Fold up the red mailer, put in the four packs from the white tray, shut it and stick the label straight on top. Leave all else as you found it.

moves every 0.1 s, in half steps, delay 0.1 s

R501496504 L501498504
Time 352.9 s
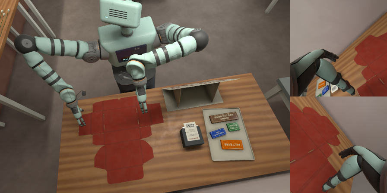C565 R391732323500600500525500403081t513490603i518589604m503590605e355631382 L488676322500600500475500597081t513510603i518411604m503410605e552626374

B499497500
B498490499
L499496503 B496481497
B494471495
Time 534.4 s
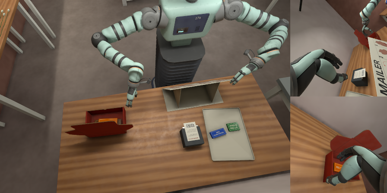C565 R473711340500600499456499410058t513504605i518574605m503575605e429660413 L611680352460587470566549557026t513480605i518441605m503441606e688667433

B500500501
R501498502 B500500509
B501501523
B501502539
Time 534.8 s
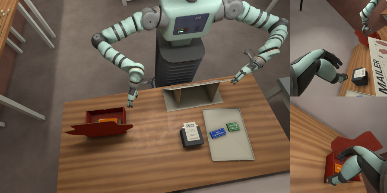C565 R476711339500600500458500409058t513504605i518574605m503575605e430660412 L613680353461587470565549558026t513480605i518441605m503441606e689667435

B502503551
B502503561
B502503566
B502503567
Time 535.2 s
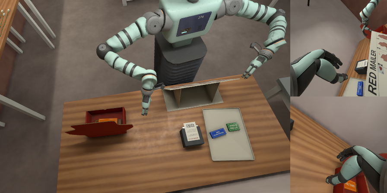C565 R498711326500600500473500404058t513504605i518574605m503575605e439660393 L631680363467587464554549568026t513480605i518441605m503441606e692667454

B502503563
B501503555
B501502543
B501501529
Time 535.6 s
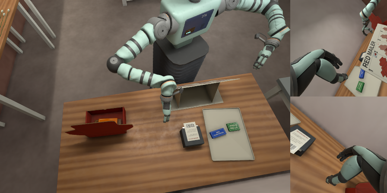C565 R524711317500600500491500400058t513504605i518574605m503575605e455660371 L648680378474587458541549577026t513480605i518441605m503441606e691666480

B501500513
hold
B500500501
B500501503
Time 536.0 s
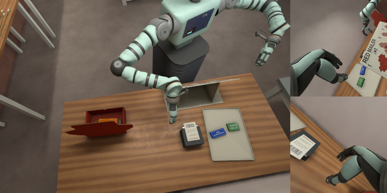C565 R530711315500600500495500400058t513504605i518574605m503575605e460660365 L651680381475587457538549578026t513480605i518441605m503441606e690667486

B500501505
B500500506
B500500508
B500500509
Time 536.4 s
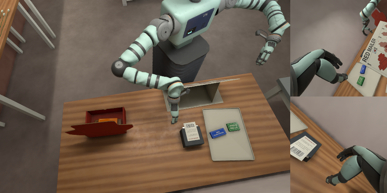C565 R532711315500600499497499400058t513504605i518574605m503575605e462660364 L653680383476587457536549579026t513480605i518441605m503441606e690667488

B500500510
B501501511
B501501513
B500501514
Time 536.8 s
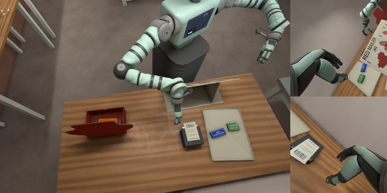C565 R537711314500600500500500400058t513504605i518574605m503575605e465660361 L655680385478587456534549580026t513480605i518441605m503441606e689667492

B500501515
B501501515
B501500516
B500500516
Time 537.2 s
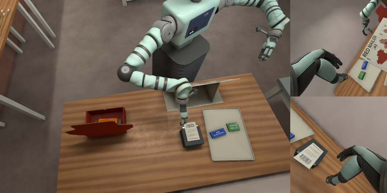C565 R544711313500600499505499400058t513504605i518574605m503575605e470660356 L659680390480587455530549582026t513480605i518441605m503441606e688667498

B500501517
B501501517
B501501517
B500501517
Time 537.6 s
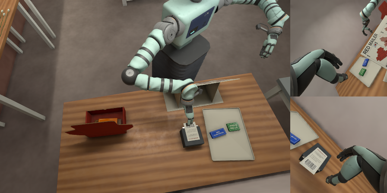C565 R552711313500600500510499400058t513504605i518574605m503575605e475660352 L662680395482587454526549583026t513480605i518441605m503441606e686667504

B500501517
B501501517
B501500517
B500500516
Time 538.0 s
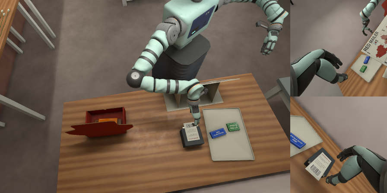C565 R560711312500600499515499401058t513504605i518574605m503575605e482660347 L666680401485587453521549584026t513480605i518441605m503441606e683667511

B500501515
B501501514
B501501514
B500501513
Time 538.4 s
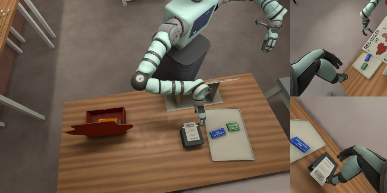C565 R567711312500600499520499402058t513504605i518574605m503575605e487660344 L669680406487587452517549585026t513480605i518441605m503441606e681667517

B500500511
B500500510
B500500509
B500500508
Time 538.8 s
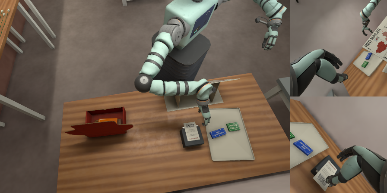C565 R572711313500600500523500403058t513504605i518574605m503575605e491660341 L671680409488587452514549586026t513480605i518441605m503441606e679667521

B501501507
B501501505
B500500503
hold
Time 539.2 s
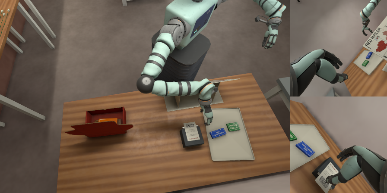C565 R575711313500600500525500403058t513504605i518574605m503575605e494660340 L672680412489587452513549586026t513480605i518441605m503441606e678667524

hold
hold
hold
hold
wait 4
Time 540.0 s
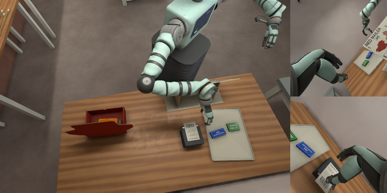C565 R575711313500600499525499403058t513504605i518574605m503575605e494660339 L672680412489587452513549586026t513480605i518441605m503441606e678667524

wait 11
B500500502
B500501512
B499502527
hold
hold
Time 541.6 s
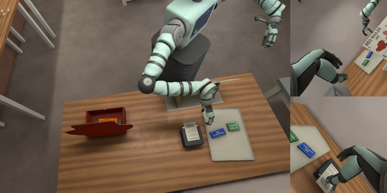C565 R577711313500600499526499403058t513504605i518574605m503575605e496660339 L672680413490587452512549586026t513480605i518441605m503441606e677667525

hold
hold
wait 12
B496504500
B489509500
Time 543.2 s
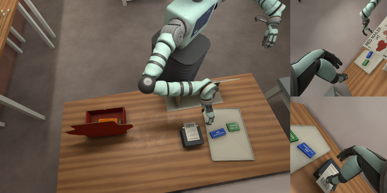C565 R577711313500600500526500403058t513504605i518574605m503575605e496660339 L672680413490587452512549586026t513480605i518441605m503441606e677667525

B485512500
B489509500
B496503504
B500500516
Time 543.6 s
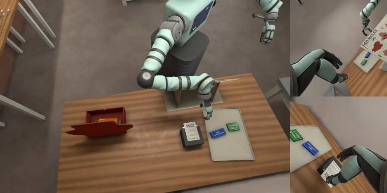C565 R576710322500600499526499403058t513504605i518574605m503575605e494660345 L671680421490587451512550586026t513480605i518441605m503441606e676666532

B501499531
B501499544
B501499555
B501500563
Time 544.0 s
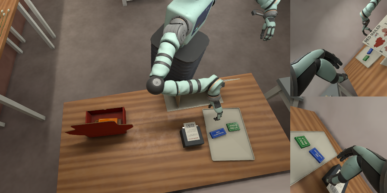C565 R592712320500600500536500407058t513504605i518574605m503575605e505660339 L676681430495587451502549587026t513480605i518441605m503441606e669667541

B501500568
B501500569
B501500565
B501499558
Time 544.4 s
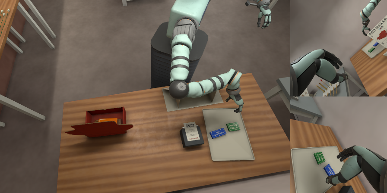C565 R621711331500600499555499417058t513504605i518574605m503575605e532660330 L680680456506587451484549585026t513480605i518441605m503441606e651666561

B501499549
B500500536
B500500521
B500500508
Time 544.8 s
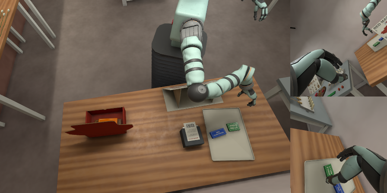C565 R638711339500600500566500425058t513504605i518574605m503575605e553660327 L680680471512587452473549583026t513480605i518441605m503441606e635667573

hold
hold
hold
hold
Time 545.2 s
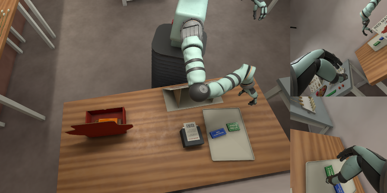C565 R639711340500600500566500425058t513504605i518574605m503575605e555660327 L680680472513587452472549582026t513480605i518441605m503441606e634667574

hold
R488504487500504500500
R475512468500510500500
R459522442500518500500
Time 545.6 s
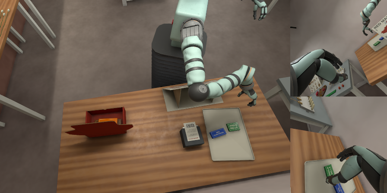C565 R637712338500600500565500424058t513504605i518574605m503575605e554659327 L680680472512587452472549582026t513480605i518441605m503441606e634667574

R444532421500524500500
R439534414500528500500
R439536412500528500500
R439538412498528501500
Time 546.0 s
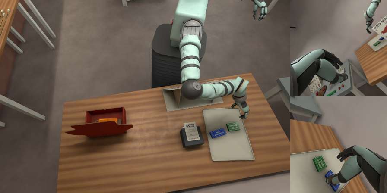C565 R626719321500600500549500413058t513504605i518574605m503575605e545653327 L680680472513587452472549582026t513480605i518441605m503441606e634667574

R440542416498526501500
R451558430500522500500
R459574444500518500500
R475580468498512501500
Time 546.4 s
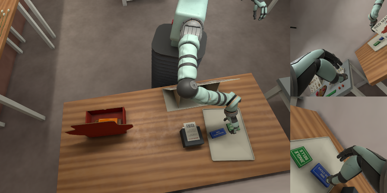C565 R614732303500600501533501405058t513504605i518574605m503575605e540651328 L680680472512587452472549582026t513480605i518441605m503441606e634667574

R488574489
R497552499
R499530504
R499512504
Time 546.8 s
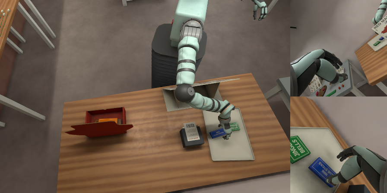C565 R611746300500600500529500404058t513504605i518574605m503575605e540664329 L680680471513587452472549582026t513480605i518441605m503441606e634667574

hold
hold
hold
R498506501
R496516501
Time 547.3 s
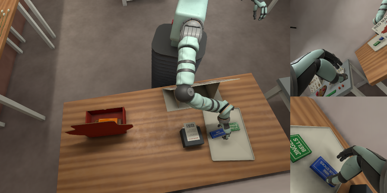C565 R611747300500600500529500404058t513504605i518574605m503575605e540666329 L680680472513587452472549582026t513480605i518441605m503441606e634667574

R496532501500502500500
R494542502
R494542502
R496534499
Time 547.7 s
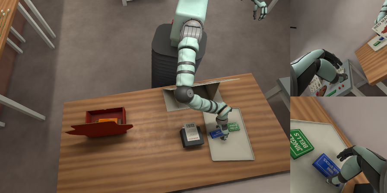C565 R611754300500600500529500404058t513504605i518574605m503575605e540672331 L680680472512587452472549582026t513480605i518441605m503441606e634667574

R498522501
R499512503t500502500i500498500m500497500
R498504501t500508500i500492500m500492500
Rt500502500i500499500m500499500
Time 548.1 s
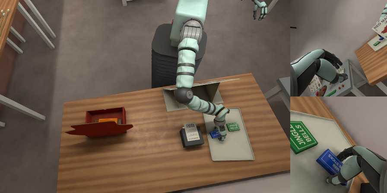C565 R610761300500600500528500404058t513504605i518574605m503574605e541677332 L680680472513587452472549582026t513480605i518441605m503441606e634667574

R499498503t500506500i500497500m500498500
Rt501510499i500494499m500496499
Rt501511499i500492499
Rt501510499i500493500m500495500
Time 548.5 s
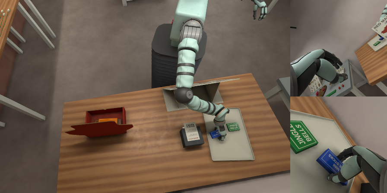C565 R610761300500600500528500404045t513511604i518568605m503570605e541677332 L680680472513587452472549582026t513480605i518441605m503441606e634667574

Rt500509499i500493500m500495500
Rt500509499
Rt500510499i500492499m500495500
R498496501
R499478503
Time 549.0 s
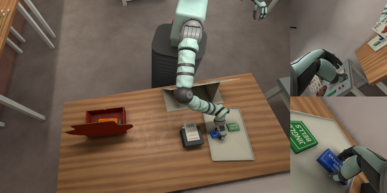C565 R611761300500600500528500404039t513514604i518565605m503566605e541677332 L680680472512587452472549582026t513480605i518441605m503441606e634667574

R498452501t501509499i499494499
R498420501t501507499i499495499m500497499e492432482
R501392502t501506499i500496499m500498499
R501380504t500505499i500497499
